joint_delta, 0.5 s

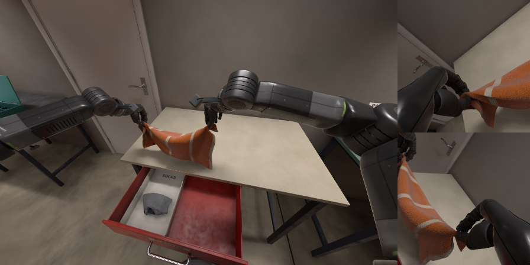R joints 102 33 -83 107 -119 75 -118, 520 -48 423, 17 5 -98, 95 27 17, 0, tips 14 37 125, 21 52 126, 7 51 126, -12 47 122, -28 49 109. L joints 99 53 -94 91 72 -50 32, 612 260 355, 16 -4 -99, -96 23 -17, 2, tips 18 -43 123, 22 -62 125, 8 -59 128, -12 -53 122, -28 -56 109. Torso joints 307. Base. Camera 94 1 715, 78 -1 -63, -2 -100 0

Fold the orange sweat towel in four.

R434514464405434416466500t507544474i497472486m498487493r500500500l500500500 L478460497471473515524498t504464477i498519492m497517492r500500500 B500500500
